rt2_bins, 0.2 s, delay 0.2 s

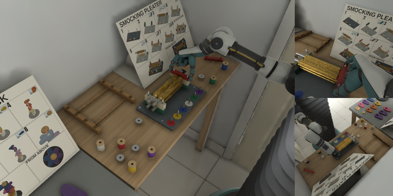R 561 -215 79, 5 40 -91, 99 -13 0, 60, tips 16 -5 125, 15 95 126, 6 45 62, -10 43 56, -22 42 51. Base. Camera 283 607 789, 32 -62 -71, -87 -49 3

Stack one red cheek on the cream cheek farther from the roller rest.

0 128 128 128 128 128 128 80 128 125 127 128 131 128 128 128 128 128 128 128 128 128 128 128 128 128
